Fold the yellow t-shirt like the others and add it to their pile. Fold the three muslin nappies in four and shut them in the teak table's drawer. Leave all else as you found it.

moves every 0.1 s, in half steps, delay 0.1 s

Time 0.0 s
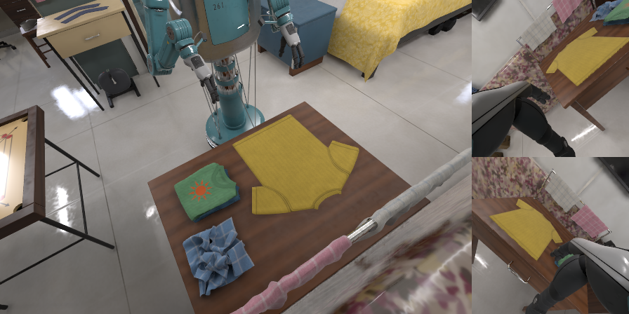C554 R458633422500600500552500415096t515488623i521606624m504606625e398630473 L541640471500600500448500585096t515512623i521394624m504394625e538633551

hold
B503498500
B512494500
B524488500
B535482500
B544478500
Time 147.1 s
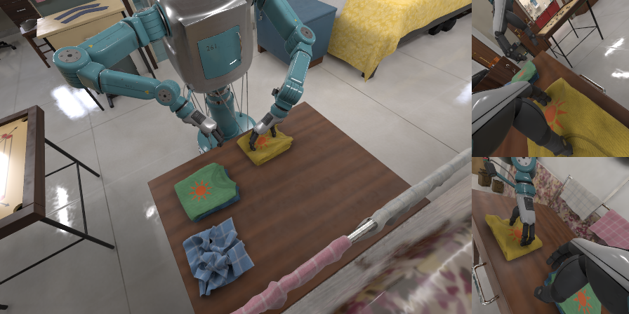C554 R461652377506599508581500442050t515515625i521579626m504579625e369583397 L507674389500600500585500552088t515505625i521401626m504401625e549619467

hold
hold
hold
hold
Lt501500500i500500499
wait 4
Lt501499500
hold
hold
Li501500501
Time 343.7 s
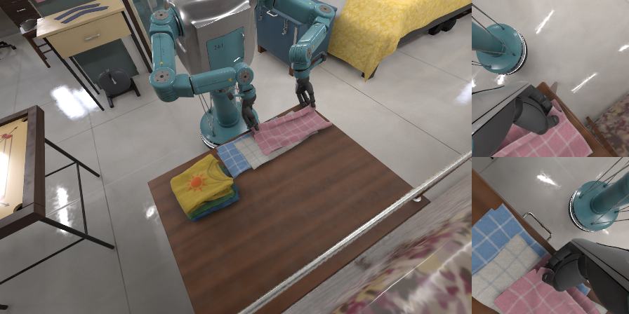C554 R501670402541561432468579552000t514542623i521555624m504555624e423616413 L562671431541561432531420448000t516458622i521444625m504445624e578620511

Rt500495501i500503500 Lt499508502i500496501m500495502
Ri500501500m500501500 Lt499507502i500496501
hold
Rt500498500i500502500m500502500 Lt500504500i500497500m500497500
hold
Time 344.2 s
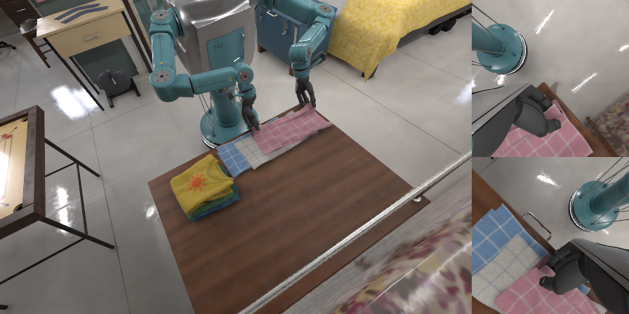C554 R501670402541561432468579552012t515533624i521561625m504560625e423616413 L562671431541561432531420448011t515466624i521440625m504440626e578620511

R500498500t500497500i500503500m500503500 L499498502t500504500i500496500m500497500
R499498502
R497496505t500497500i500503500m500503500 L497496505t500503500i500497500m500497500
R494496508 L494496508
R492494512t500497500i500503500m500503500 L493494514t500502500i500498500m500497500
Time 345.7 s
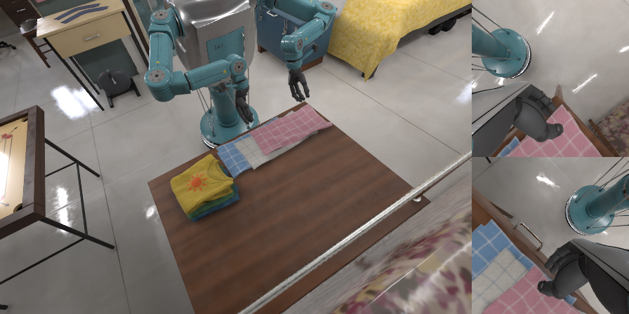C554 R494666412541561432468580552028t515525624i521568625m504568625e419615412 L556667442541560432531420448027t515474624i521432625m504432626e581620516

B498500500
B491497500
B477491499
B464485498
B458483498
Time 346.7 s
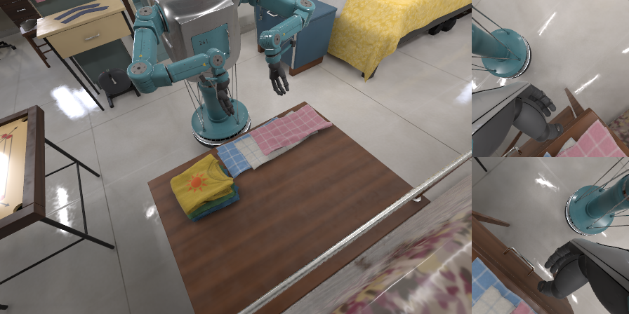C554 R474666427541560432469580552028t515525624i521568625m504568625e399615427 L536667455541560431531420448028t515474624i521432625m504432626e562620529

hold
hold
hold
hold
R497508498 L500496500501496506500t500501500m500499500
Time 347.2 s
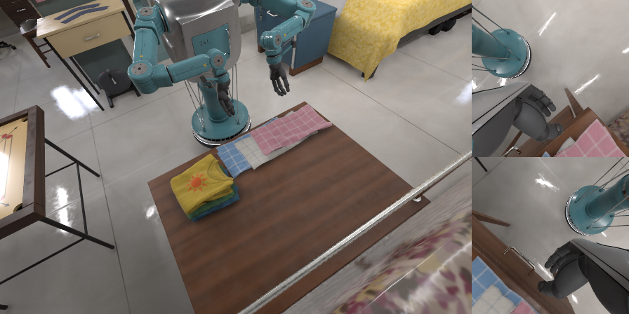C554 R475666426541561432469579552028t515525624i521568625m504568625e400615426 L537667454541561432531420448028t515474624i521432625m504432626e563620529

R493516495 L500490500503490509500t500502500i500499500m500498500
R491522492 L503488499505486513500
R492526490 L504486498506484516500t500502500i500498500
R491530489 L504486498506482519500
R491532489 L504484498505480521500t500502500i500498500m500498499
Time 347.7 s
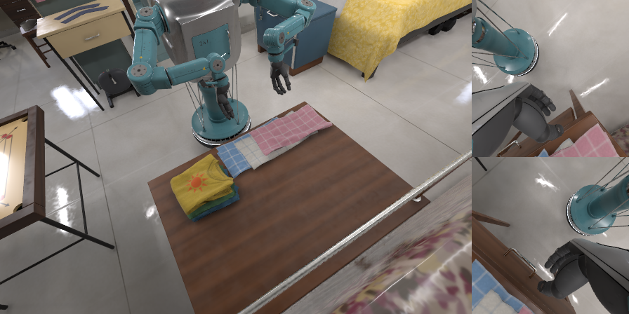C554 R474671424541561432469579552028t515525624i521568625m504568625e398616426 L537665455541567437543426449031t515476624i521430625m504430626e563619528

R490532486 L503482499507478522500
R490536486 L503480499509478523500t500502500i500498500m500498500
R490538486 L504480498507476525500
R490538486 L507480497507476525500t500502500i500498500m500498500
R490538483498500499500 L506480499507476525500
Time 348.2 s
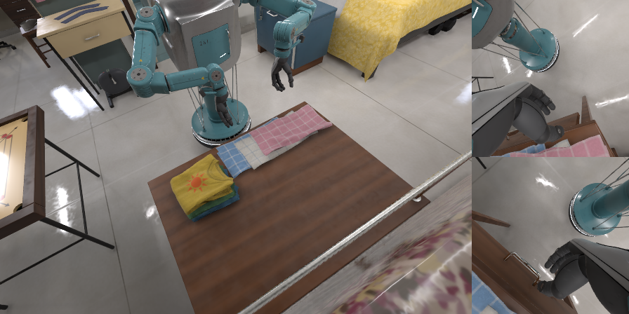C554 R471680421541561432468579552028t515525624i521568625m504568625e395620427 L538661455537578450566440455036t515478624i521428625m504428625e562618527

R490538483t501501500 L506480499507476525500t501502500i500498500m500498500
R491538484497500498500 L506482499507476525500
R493536485495500497500 L506482499509476523500t500502500i500498500m500498500
R494534484t500504500i500498500m500499500 L506484499507478522500
R494532484497500498500t500501500i500499500 L506484499507480522500t500502500m500498500
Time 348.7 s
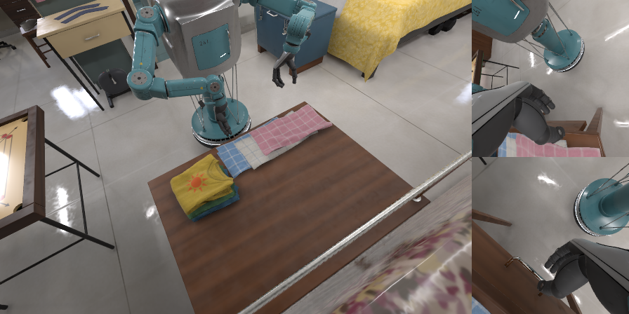C554 R469690417542558431470581550027t515526624i521568625m504568625e392624429 L539656455528589464586460468040t515481624i521425625m504425625e562617527

R495530487497498498500t500505499i500497499m500498499 L506486499506482519500i500499500
R495528487497498498500t500499500i500501500m500501500 L504486498506484516500t500502500i500499500
R496524488497500498500i500500501m500499500 L503488499504486515500
R498518492497500498500 L504490501504488512500
R501510496i500499500 L504496501503492507500
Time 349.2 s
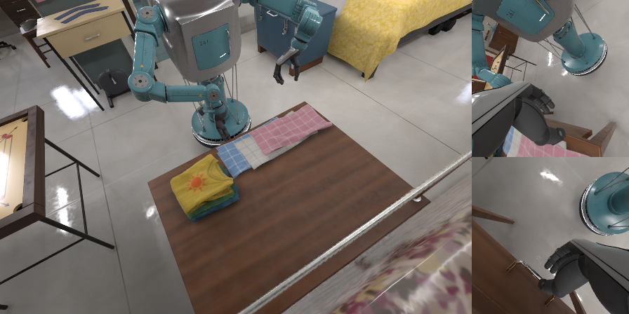C554 R467697413543556429471583547024t515528624i521567625m504567625e391627430 L539652455517595473596477481044t515483624i521424625m504424625e562617527

R499504497
hold
hold
hold
R505504493
R509510487m500501500
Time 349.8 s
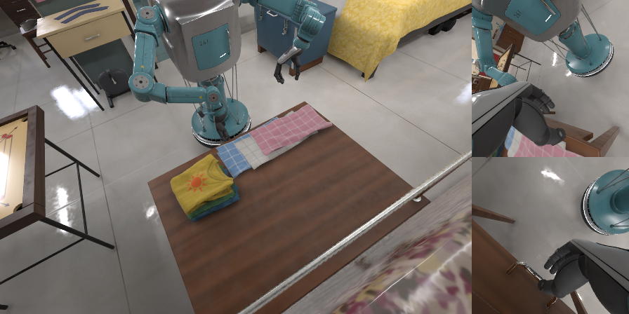C554 R467699412544555429471584547024t515528624i521566625m504566625e391628431 L540652455515596475597480484045t515483624i521424625m504424625e563617527

R514516480t500504499i500497499m500499500
R515518479t500501500i500499500
R514516480t500504500i500498500
R509512484t501509498i500494499m500498499
R506506492t500499500i500501500m500500501
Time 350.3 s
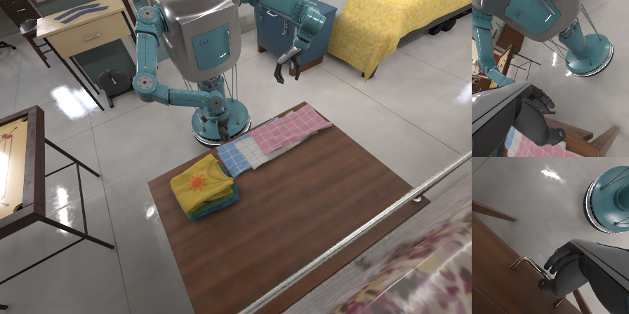C554 R470702407544555429471584547020t515530624i521564625m504565625e394629431 L540652455515596475597480484045t515483624i521424625m504424625e563617527

R502502497m500500501
hold
hold
Rt500501501i500498501m500497500
Rt500503499i500498499m500498499
Rt501514496i499491497m500495498
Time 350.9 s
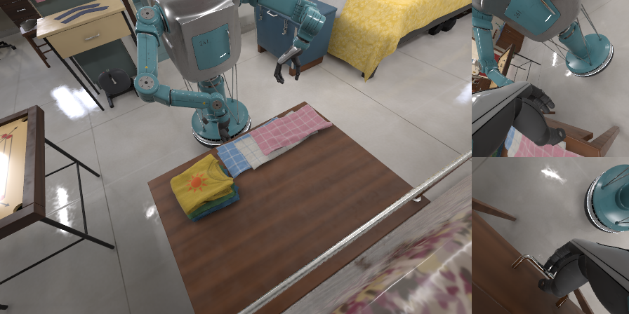C554 R471703406544555429471584547019t515530624i521564626m504564626e395630431 L540652455515596475597480484045t515483624i521424625m504424625e563617527

Rt500501500i500499500m500499500
Rm500499501
Rt500497501i500503501m500501500
Rt501511497i500493498m500495499
Rt500500501i500498500m500498500
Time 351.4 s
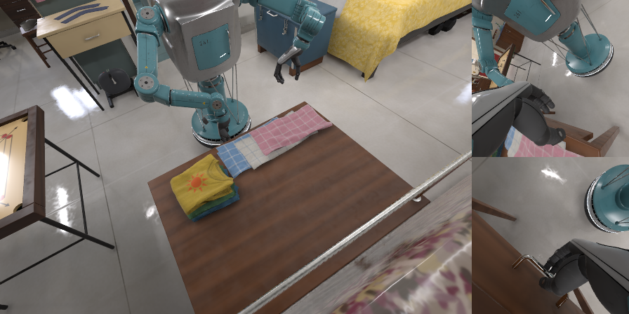C554 R471703406544555429471584547014t516533624i521562625m504561625e395630431 L540652455515596475597480484045t515483624i521424625m504424625e563617527

Rt500504499i500497499m500498499
Rt501513495i499493497m500497498
Rt502518493i499489496m500495498
Rt503525489i499485494m500492497
Rt504528486i499482492m501491496
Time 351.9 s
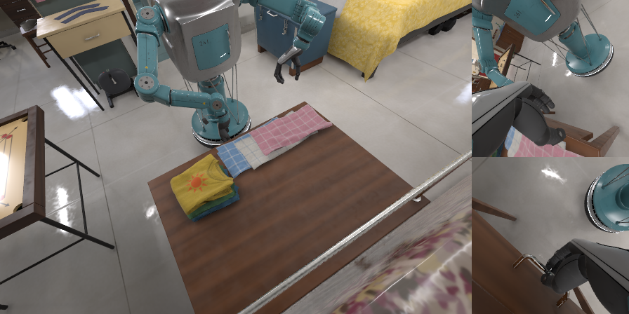C554 R471703406544555429471584547002t516540622i520556623m504557623e395630431 L540652455515596475597480484045t515483624i521424625m504424625e563617527

hold
Ri502483492m501492496
Ri503483492m500493497 L499498502
Rt503525487
Rm500493497
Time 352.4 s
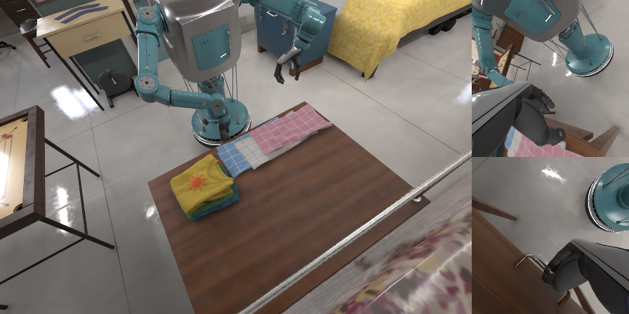C554 R472703405544554428472584546000t516543621i519554623m505554623e395630431 L540652455515596475597480484045t515483624i521424625m504424625e563617527

hold
hold
R490500518
R485500526
R478500536t503526486m500493496
R474500541
